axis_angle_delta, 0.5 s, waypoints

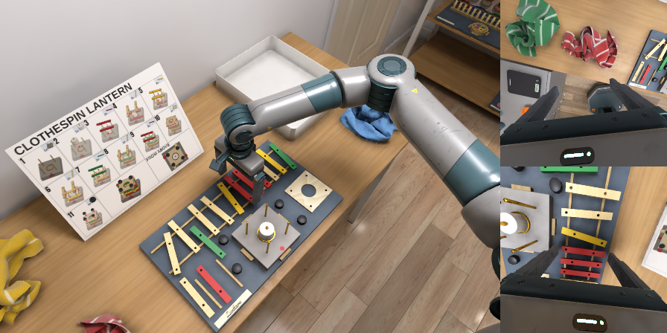R 637 -367 53, 0 0 -100, 92 -39 0, 124. L 677 244 304, 0 0 -100, 0 -100 0, 128. Base. Camera 444 99 898, 18 -52 -83, -93 -37 3

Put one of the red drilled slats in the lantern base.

right position: 0.0 0.0 -1.7; gripper: 8.4
left position: 0.0 0.0 0.0; rotation: -0.42 -0.91 -0.02 0.1
base: 0.0 0.0 0.0
